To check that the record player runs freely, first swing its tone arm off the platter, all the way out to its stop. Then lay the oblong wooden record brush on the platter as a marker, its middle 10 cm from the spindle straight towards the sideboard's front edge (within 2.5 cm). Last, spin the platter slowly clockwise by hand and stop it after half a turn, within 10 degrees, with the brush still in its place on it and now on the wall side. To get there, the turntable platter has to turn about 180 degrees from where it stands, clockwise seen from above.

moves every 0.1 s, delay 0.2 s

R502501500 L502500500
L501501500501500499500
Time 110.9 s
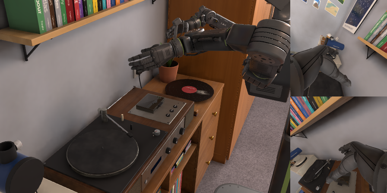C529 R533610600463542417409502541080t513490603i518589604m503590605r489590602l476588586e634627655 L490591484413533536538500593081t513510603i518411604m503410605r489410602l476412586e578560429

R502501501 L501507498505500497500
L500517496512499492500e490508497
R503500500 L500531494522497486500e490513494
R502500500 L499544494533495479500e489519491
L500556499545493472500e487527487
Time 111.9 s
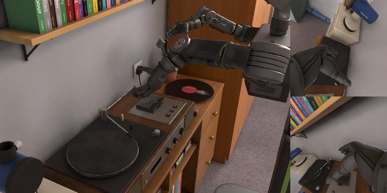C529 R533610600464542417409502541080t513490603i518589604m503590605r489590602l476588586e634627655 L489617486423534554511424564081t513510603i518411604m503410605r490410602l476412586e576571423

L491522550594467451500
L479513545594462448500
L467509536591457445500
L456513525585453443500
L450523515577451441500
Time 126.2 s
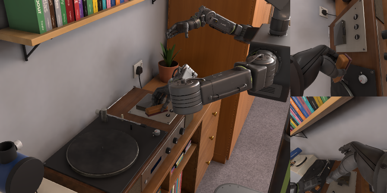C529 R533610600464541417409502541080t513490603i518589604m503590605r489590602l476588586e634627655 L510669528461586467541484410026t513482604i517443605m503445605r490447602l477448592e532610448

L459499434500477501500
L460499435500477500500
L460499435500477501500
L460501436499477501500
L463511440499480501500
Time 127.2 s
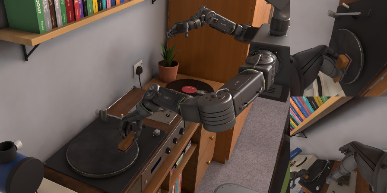C529 R533610600464542417409502541080t513490603i518589604m503590605r489590602l476588586e634627655 L481674479484586451583484446026t513482604i517443605m503445605r490447602l477448592e550609428

L501513499
L502507500500500500500
hold
hold
hold
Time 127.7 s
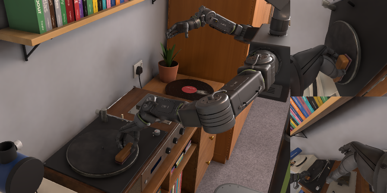C529 R533610600464542417409502541080t513490603i518589604m503590605r489590602l476588586e634627655 L479682476484586451584485447026t512482604i517444605m503445605r490447602l477448592e549611428

hold
hold
Lt500482496
L502499501
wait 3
L502499501t500486497i500508498m500502500r500503499
Lt500495499i500503499m500501500r500501500
L502498500t500501500i500499500m500499500r500499500l500499500
L502497500t500501500i500499500r500499500l500498500
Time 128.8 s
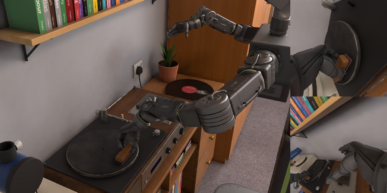C529 R533610600464542417409502541080t513490603i518589604m503590605r489590602l476588586e634627655 L479682476485586451584485447026t512482604i517444605m503445605r490447602l477448592e549611428

L502491500t500501500i500498500m500498500r500498500l500497500
L502483501t500502500i500498500m500497500r500497500l500497500
L500473503t500505500i500494500m500493500r500493500l500493500
L499466507501500501500t500509500i500489500m500488500r500485500l499483500
L494470515506500504500t501513500i500485500m500484500r500486500l499481500
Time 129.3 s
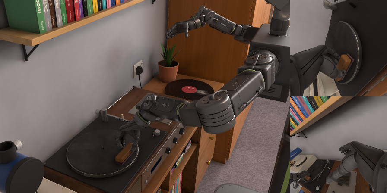C529 R533610600464542417409502541080t513490603i518589604m503590605r489590602l476588586e634627655 L479680476485586451584485447031t512485605i517441605m503442605r489444603l477445592e549611428

L490478524513500507500t501515500i500483500m500482500r500482500l500482498
L487489530518500509500t501515500i500487501m500484500r500484499l501487496
L485495533520500511500t500509500i500492500r500487499l500491496
L485498535521500512500i500495499e486502511
L485499536522500512500r500497500
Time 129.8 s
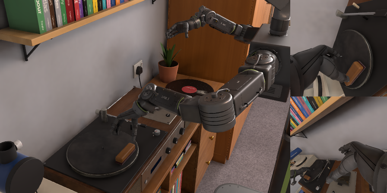C529 R533610600464542417409502541080t513490603i518589604m503590605r489590602l476588586e634627655 L476670482480589460584495446072t513504605i518419606m503419606r489421603l477420590e549609428

L485499536522501512500
L485500535522501512500
L486501535522501512500
L486503535522501512500
L487509534520501511500
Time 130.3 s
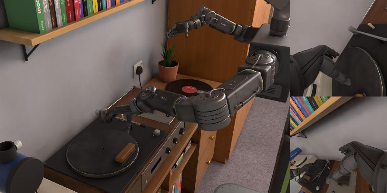C529 R533610600464542417409502541080t513490603i518589604m503590605r489590602l476588586e634627655 L468669497465593486583523449078t513507604i517418606m503415605r489414602l476415587e546611431

L488516530517501509500
L492523522512500507500
L496526513507500504500
L500522507
L501516503
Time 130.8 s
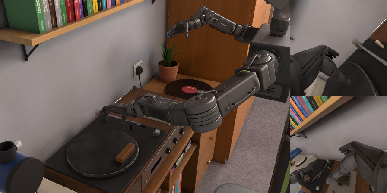C529 R533610600464542417409502541080t513490603i518589604m503590605r489590602l476588586e634627655 L462673509453588509578546457078t513507604i517418606m503415605r489414602l476415587e541616436

hold
hold
hold
hold
L502501500
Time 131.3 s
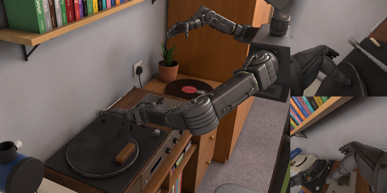C529 R533610600464542417409502541080t513490603i518589604m503590605r489590602l476588586e634627655 L461679511451587511577549459078t513507604i517418606m503415605r489414602l476415587e540620438

L502502500
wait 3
L502501500
L502502499
L504502498
L506502496
L509502494500499500500
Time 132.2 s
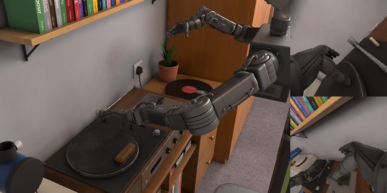C529 R533610600464542417409502541080t513490603i518589604m503590605r489590602l476588586e634627655 L461680511451587511577549459078t512506604i517418606m503415605r489414602l476415587e540620439

L511502492
L513502489500498500500t500502499
L515502487500498500500
L516502483500497501500
L517502479500496501500
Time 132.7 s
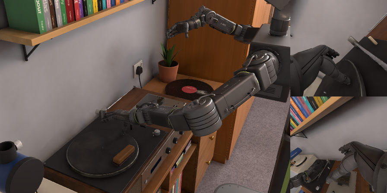C529 R533610600464542417409502541080t513490603i518589604m503590605r489590602l476588586e634627655 L464680509451587510578548460077t513506604i517418606m503415605r489414602l476415587e542619436

L517502476500495501500
L516502474500494500500t500501499
L514502472500494500500t501500500
L512502470500493500500t501498500
L510502469500493501500t501497501
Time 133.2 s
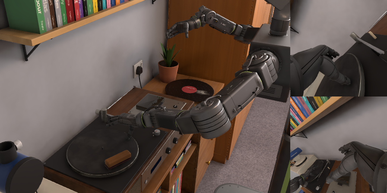C529 R533610600464541417409502541080t513490603i518589604m503590605r489590602l476588586e634627655 L470680501451587508580548464077t512506604i517418606m503415605r489414602l476415587e547617431

L507502468500493501500
L505501468500493501500t499499500
L502502467500492500500t499499500
L499502467500492500500
L497502467500492500500t499500500
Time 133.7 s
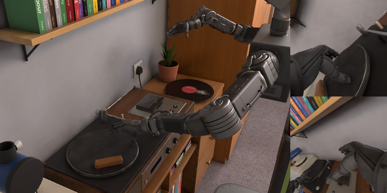C529 R533610600464541417409502541080t513490603i518589604m503590605r489590602l476588586e634627655 L473680490450587504582548471075t514503604i517418606m503415605r489414602l476415587e553614426

L494501468500493501500t499500500
L491501469500493501500
L489501470500493501500
L487501471500494501500
L485502472500494501500
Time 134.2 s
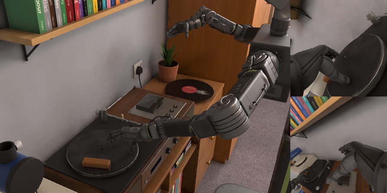C529 R533610600464541417409502541080t513490603i518589604m503590605r489590602l476588586e634627655 L472680477451587499585548479075t512503604i517417606m503415605r489414602l476415587e556612423

L483502474499495501500
L481502476500495500500t502500500
L479501478500496500500
L477501480t503501500
L476501482500497501500t504501500
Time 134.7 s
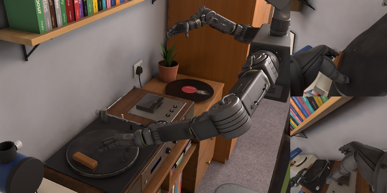C529 R533610600463542417409502541080t513490603i518589604m503590605r489590602l476588586e634627655 L466680465451587494586548486074t511502604i517417606m503415605r489414602l476415587e557611422

L475502485
L474501488t504501500
L473501490
L471501493t505502500
L471501496
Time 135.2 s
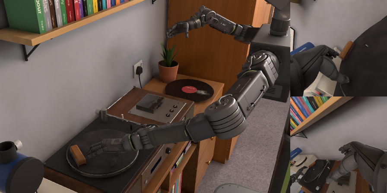C529 R533610600463542417409502541080t513490603i518589604m503590605r489590602l476588586e634627655 L456680458451587493587548489073t512502604i517417606m503415605r489414602l476415587e554613424

L471501499
L472501502500501501500
L472501504t504502500
L474501506500502501500
L476501508500502501500
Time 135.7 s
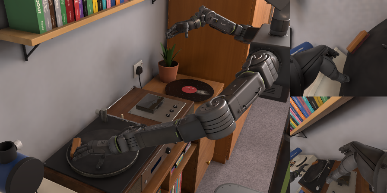C529 R533610600463542417409502541080t513490603i518589604m503590605r489590602l476588586e634627655 L444680456451587493587548489073t513501604i517417606m503415605r489414602l476415587e549616429

L479501509500502501500
L482501509500502501500
L486501509
L489501508
L493501507500501501500t500504500
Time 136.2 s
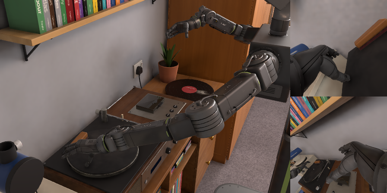C529 R533610600463542417409502541080t513490603i518589604m503590605r489590602l476588586e634627655 L434680458451587494587548487072t515500605i517416606m503415605r489414602l476415587e542620436

L495501505
L498501503500501501500
Lt499503499
Lt499503499
hold
